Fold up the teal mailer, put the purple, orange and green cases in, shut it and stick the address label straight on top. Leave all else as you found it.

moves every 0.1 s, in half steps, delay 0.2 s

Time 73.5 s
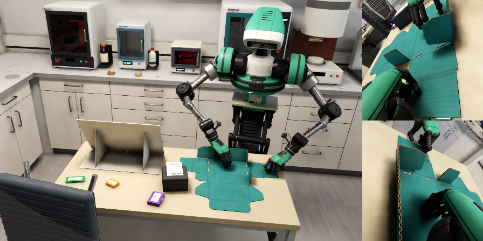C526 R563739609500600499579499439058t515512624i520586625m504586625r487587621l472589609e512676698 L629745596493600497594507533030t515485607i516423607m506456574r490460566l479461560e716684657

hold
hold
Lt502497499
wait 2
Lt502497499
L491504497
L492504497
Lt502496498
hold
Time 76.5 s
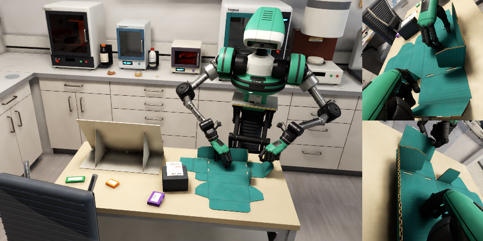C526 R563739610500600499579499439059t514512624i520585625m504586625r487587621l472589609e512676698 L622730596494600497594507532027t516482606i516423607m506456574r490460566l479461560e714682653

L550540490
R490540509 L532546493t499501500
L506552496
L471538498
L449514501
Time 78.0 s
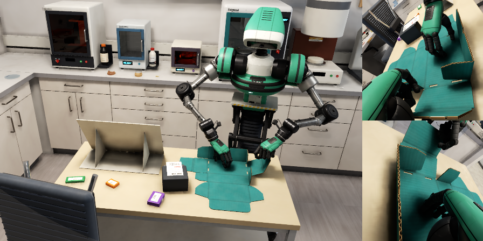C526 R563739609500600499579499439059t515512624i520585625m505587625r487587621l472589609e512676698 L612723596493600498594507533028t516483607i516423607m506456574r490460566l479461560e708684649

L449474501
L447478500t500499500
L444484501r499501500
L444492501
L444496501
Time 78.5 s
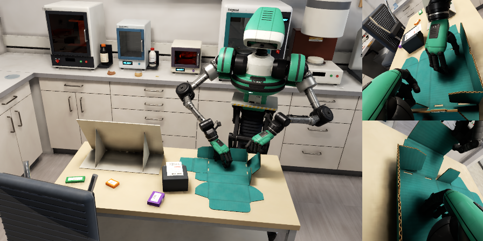C526 R563739609500600499579499439059t515512624i520585625m505587625r487587621l472589609e512676698 L600716598493600498594507533029t515484607i516423607m506456574r490459566l479461560e698684644

L449496501t501499499
L467500499
R492538510 L486494497
R492526510 L497464497
R493508508 L498434495
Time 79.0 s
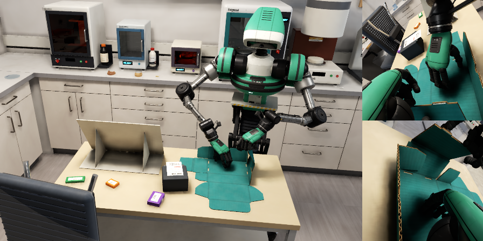C526 R563739609500600499579499439059t515512624i520586625m505587625r487587621l472589609e512676698 L590715599494600498594507533028t516483606i516423607m506456574r490460566l479461560e690685642

R492474504i501500500 L498446495
R495438496t500498500 L498478499
R500410489 Lt500501500
R501412492
R501444496
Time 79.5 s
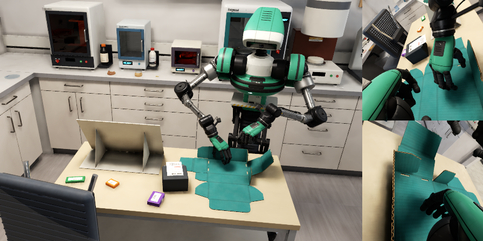C526 R562729609498600501579502439064t515507624i521586625m504587625r487587621l472589609e509672698 L590705598493600498594507533027t516482606i516423607m506456574r490460566l479461560e689683639

hold
hold
hold
R500500500
hold
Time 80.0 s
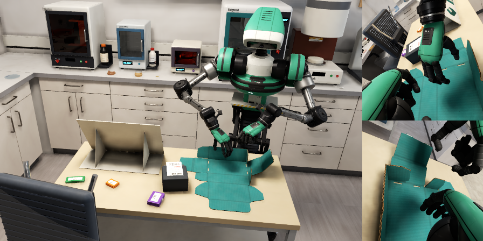C526 R562722609498600501579502439065t515507624i521586625m504587625r487587621l472589609e508670697 L590706598493600498594507533028t516483606i516423607m506456574r490460566l479461560e689682639

L502498501
L503498503
hold
R500500500 L501500503
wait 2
Li500500501
Lt501502505i499497507m499500506r501500501
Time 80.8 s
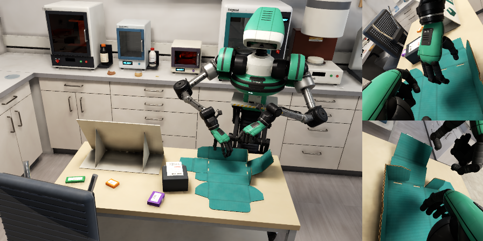C526 R562722609498600501579502439065t515507624i521586625m504587625r487587621l472589609e508670697 L590705599493600498594507533028t516483606i516423608m506456574r490460566l479461560e690682640

Lt502510513i500487515m499495524r500501515l501502506
Lt499519516i502477515m498470544r499490540l500498528
Lt498524511i504480509m497447542r496455553l497472546
Lt500519504i505490503m496449524r497435537l493442537
Lt500509500i503495500m502472506r499446513l494442514
Lt499503499m501485500r501478499
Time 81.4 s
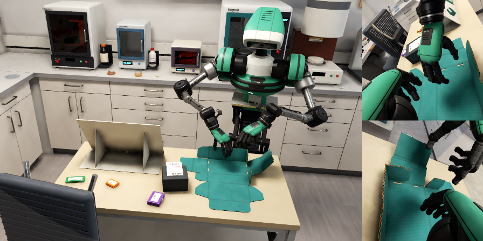C526 R562722609498600501579502439065t515507624i521586625m504587625r487587621l472589609e508670697 L590705599493600498594507533091t516509624i519397625m503409626r487421623l476434608e690683640

Lr501491498l499487495
Ll499493496
hold
hold
hold
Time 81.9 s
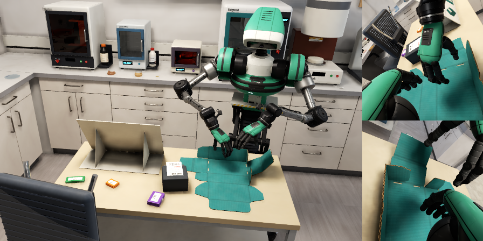C526 R562722609498600501579502439065t515507624i521586625m504587625r487587621l472589609e508670697 L590705599493600498594507533096t515512623i521395624m503394626r488393621l472398604e690682640

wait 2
L501500503499496502500t500498501i500501501r500501500l499500500
L508508518494480506500t500489501i500511501m501505499r500507500l500506503
L516516540488460510500t500484501i500516501m501511499r500512500l500510505
L512524568485450514500t500487500i500513500m500512500r500512500l500511504
R501492503 L499526587484448515500t500489500i500511500m500513500r500512500l500511502
R499466502 L479532594484448515500t500488500i500513500m500513500r500513500l500511501
R496442501 L464534589485448514500t500486500i500513500m500512500r500512500l500511500
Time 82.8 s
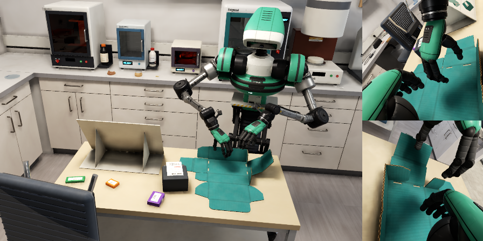C526 R562722609498600502579502439065t515507624i521586625m504587625r487587621l472589609e508670697 L592709608488598487581518557072t515496624i521411625m504406625r488406621l472411609e696692652

R484454503 L458536576485448514500t500488500i500512500m500512500r500512500l500504500
R472480507 L458534564484446515500t500492500i500505500m500512500r500511500l500504500
R465498509 L463530550484446515500t500498500i500504500m500505500r500505500l500504500e431534573
R467500509 L471522540485450514500t500498500m500504500r500504500
R479500505 L483512524489470507500t500495499i500505500m500501500
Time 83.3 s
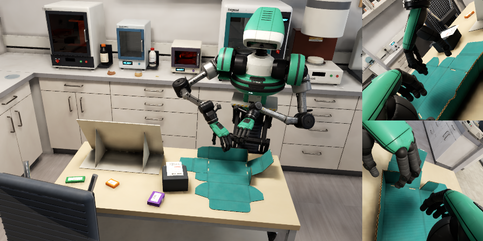C526 R558713610498600501579502439065t515507624i521586625m504587625r487587621l472589609e506667699 L584717626485593468543536583038t515479624i521427625m504426625r488425621l472423609e682705674

L492506510495488502500t500499500i501500500m500502500
L500502500t500495499i500502500m500502500
Lt500502500i500498500m500501500
L501502498t500499500i500502500m500502500r500502500l500502500
L499516491503500499500t500498501i500504500m500505500r500505500l500505500
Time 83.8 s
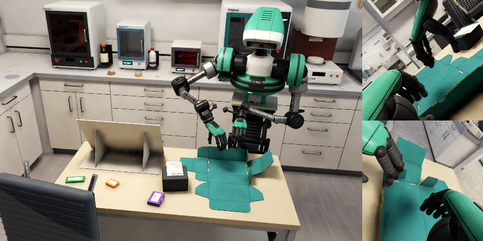C526 R554713611498600501579502439065t515507624i521586625m504587625r487587621l472589609e505666700 L581719630487590459525543587031t515475624i521430625m504429625r488428621l472426609e677707678

L498532482
L497540478503500499500t500496500i500503500m500504500r500504500l500504500
L498540476t500493498i500504499
L498540476503502499500t500499500i500501500
L497538478t500495499i500503500m500501500
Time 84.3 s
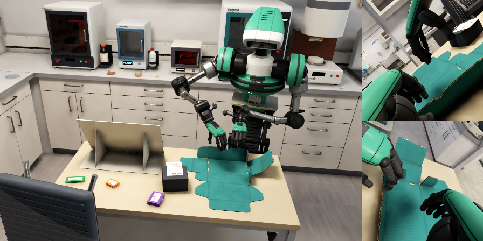C526 R554713611498600501579502439065t515507624i521586625m504587625r487587621l472589609e505666700 L580726627488591461526541587023t515473624i521434625m504434625r488433621l472431609e677706678

L498524487502500501500t501490498i500505499m500503499
Lt500502500i500499500m499500500
Lm500499500
Lt499507502i500496501
Lt500500501i500502501m500502501r500502500l500503500
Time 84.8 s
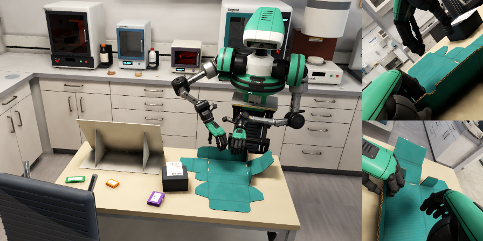C526 R554713611498600501579502439065t515507624i521586625m504587625r487587621l472589609e505666700 L580732623488592462526540588015t516467623i521437625m504436625r488434621l472432609e677706677

Lt500496500i500504500m500504500r500505500l500506500
Lt500494500i500506500m500505500l500506500
Li500506500m500505500r500505500l501506500
Lt500496500i500505500m500505500r500505500l501506500
Lt500496500i500506500m500505500r500505500l500506500
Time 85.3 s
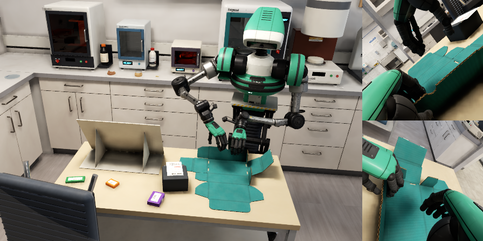C526 R554713611498600501579502439065t515507624i521586625m504587625r487587621l472589609e505666700 L580732623488592462526540588012t515467624i521440626m504439625r488438621l472438610e677706677

Lt500496500i500506500m500505500r500505500l500506500
Lt500496500i500506500m500505500r500505500
Lt500499500i500503499m500503500r500505500l500503500
Lt501489496i499508497m500502499r500507500l500504500
Lt502477490i499513494m500504497r500505500
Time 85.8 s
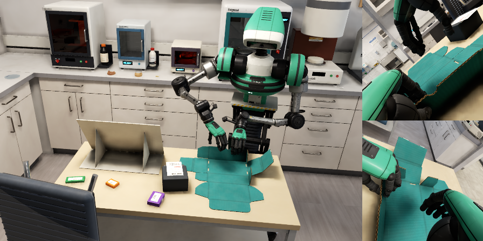C526 R554713611498600501579502439065t515507624i521586625m504587625r487587621l472589609e505666700 L580732623488592462526540588001t515463625i521447626m504447625r488446622l472446610e677706677

Lt504470485i499517492m501506496
Lt503472486i499518491r501504498
Li500520491r501505497l500501500
L503498499t503473487m500506497
L516498497500506500500
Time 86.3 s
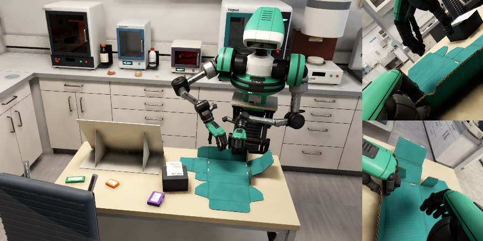C526 R554713611498600501579502439065t515507624i521586625m504587625r487587621l472589609e505666700 L580732623488592462526540588000t515459623i517447625m505448624r488451622l472450610e677706677

L530500494500512500500
L545502493500514500500e564490482
L552500491500514500500i501520491r500503499
L548498492500516500500
L536498494500514500500
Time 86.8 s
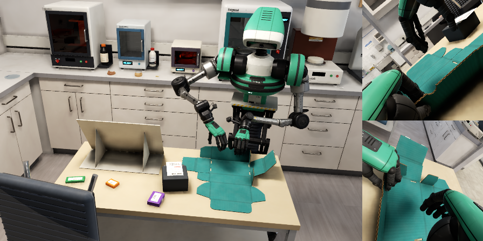C526 R554713611498600501579502439065t515507624i521586625m504587625r487587621l472589609e505666700 L587732622485592463533540585000t516460623i518447626m504449624r488452621l472451610e689704674

L520500497501510498500
hold
hold
hold
Lt500473487m500505498r501504499
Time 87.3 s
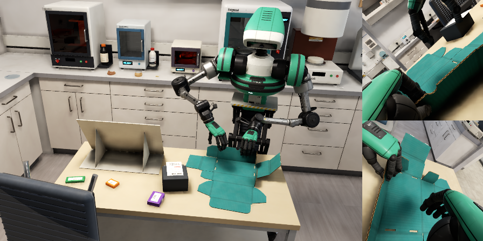C526 R554713611498600501579502439065t515507624i521586625m504587625r487587621l472589609e505666700 L593732621482592464541540582000t517460624i521447626m504449624r487452621l472451610e696702673

Lt500479491i499515494m500504498r501503499
Lt500493497i500505498m500501499r500501499
Lt500501500i500499500m500499500r500499500l500499500
Lt500501500m500498500r500498500l500498500
Lt500501500i499498500m500498500r500497500l500497500
Lt500501500i500498500m500497500r500497500l500497500
Lt499505500i500491500m500494500r500493500l500493500
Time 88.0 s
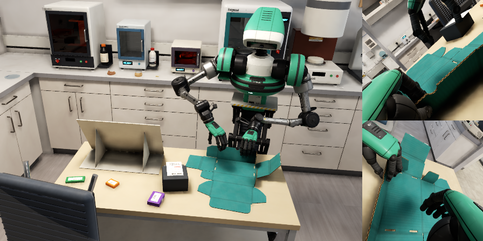C526 R554713611498600501579502439065t515507624i521586625m504587625r487587621l472589609e505666700 L593732621482592464541540582001t517462624i521445626m504447624r487451621l472449610e696702673

Lt499512500i500488499m500488501r500487500l500485500
Lt499516500i500485499m500484501r500484500l500481500
Lt499515500i500487499m500485501r500484500l500485500
Lm500489500l501490500
Li500496500r500491500l500493499
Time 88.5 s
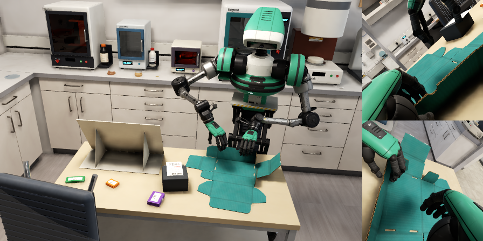C526 R554713611498600501579502439065t515507624i521586625m504587625r487587621l472589609e505666700 L593732621482592464541540582034t516478624i521428625m504430625r487433621l472429610e696702673

Lm500498500
hold
L501496503l500499500
L502476511499498502500
L505454521497496501500
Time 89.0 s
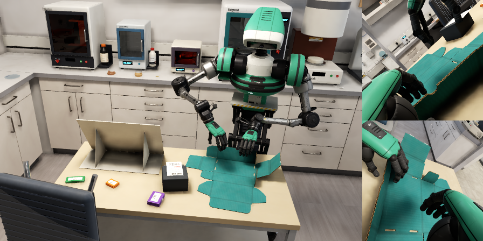C526 R554713611498600501579502439065t515507624i521586625m504587625r487587621l472589609e505666700 L593732621482592464541540582043t515483624i521424625m504424625r487424621l472422609e696702673

L505442527497494501500
L503444527497494501500
L502464518
L500486506
hold
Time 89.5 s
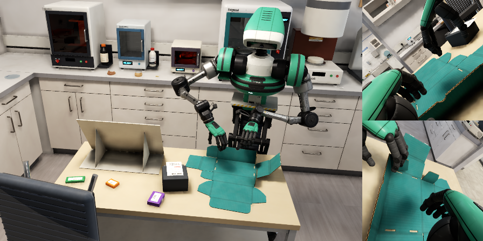C526 R554713611498600501579502439065t515507624i521586625m504587625r487587621l472589609e505666700 L594720626483591462537542583043t515483624i521424625m504424625r487424621l472422609e695703675

hold
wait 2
Ri500501500
Rt500495501i498506501m500489498r501494499l500499500
Rt500489500i496513500m500468481r501473490l503481501
Rt500485499i495513499m501461463r502456467l506456487
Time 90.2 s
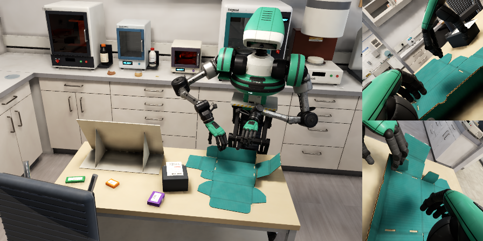C526 R554713611498600501579502439066t515505625i520589626m504584624r487586621l472589609e505666700 L594720626483591462537542583043t515483624i521424625m504424625r487424621l472422609e695703675

Rt500486498i496512498m502472459r502463453l506454465
Rr502482462l504472454
Rl501493468
Rm500499494l500501487
Rm500500495r500500498l500501496
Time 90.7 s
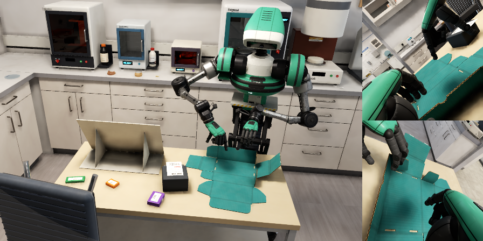C526 R554713611498600501579502439072t515488623i515605624m506543579r490539571l479537566e505666700 L594720626483591462537542583043t515483624i521424625m504424625r487424621l472422609e695703675

Rr500500498l501500498
Rr500500498l501500498
Rr500500498
hold
Rr500500499l500501499
Rr500501499
R499500502t500502501i500492502r500501498l500501499 L500498500500502500500t500502500i500497500m500497500r500497500l500497500
R496500516502506501500t500508502i500487502r500501499 L496492492506516494500t500508500i500492500m500491500r500492500l500492500e508488471
R495502532503512503500t500511501i500484497 L493486483514534486500t500511500i500489500m500489500r500489500l501492501e514476443
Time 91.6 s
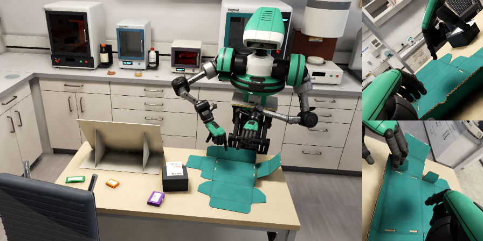C526 R554713611498600501579502439072t515487623i515605624m506543574r490540567l479539560e505666701 L594720626483591462537542583043t515483624i521424625m504424625r487424621l472422609e695703675

R493504542503514503500t500512501i500488494 L493482472518544481500t500508500i500492500e516468427
R491506543505514504500t500510498i500490487 L495482466518546481500l501499500e513462424
R491504543506516502500t500510493i501490486 L495484456518546481500l500498499
R491504542506516502500t500511485i500497492 L494490445518546481500
R493504542504516501500t501510484i501497495 L490500439519546481500
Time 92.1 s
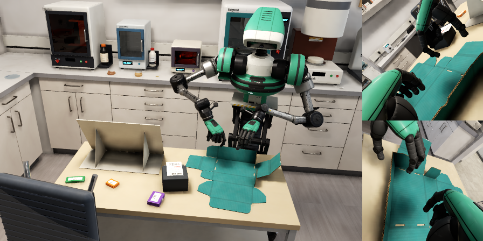C526 R553714619496600505572506431044t515504624i515582615m506543574r490540566l479539560e501663709 L592717621486597478566525571064t515493624i521413625m504413625r487412621l473414610e698695658

R493504542503514503500t500506495i500499499 L486508440519546481500
R491506543505514504500t500507502i501490496m500500498r500500498l500500498 L484516439519544481500
R491506543505516504500t500502497i500499499m501500500r500500499l500500499 L482518443518542481500
R491506543506516502500t501506495i501496498m500500499r500500499l500500499 L488512462512530490500
R493506542506514502500t500499496i499504501m500500501r500500501l500500501
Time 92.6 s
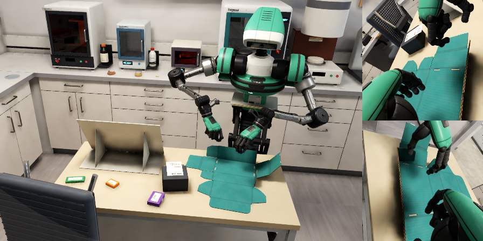C526 R551715631494599509562510422025t516518612i517573607m506543573r490540565l479539559e498657719 L590719607499600498591502541065t515493624i521413625m504413625r487412621l474414610e690684641

R495510543505514504500t500498499 L500500500500502500500
R495512543503516503500
R495514538504516501500
R495516532506514502500
R497520526505514504500
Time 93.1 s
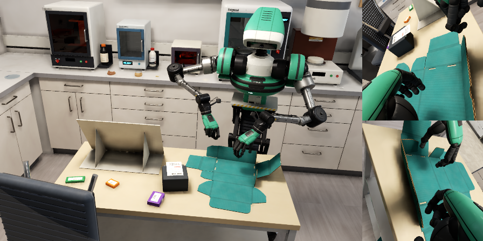C526 R549718642494599513550515415027t516518607i516576608m506543574r490540566l479539559e496650727 L589720604502600501595497532065t515493624i521413625m504413625r487412621l474414610e688683639

R499522521505516504500
R498520516503516503500
R499518515503514503500
R500518513505514504500
R499518508505516504500
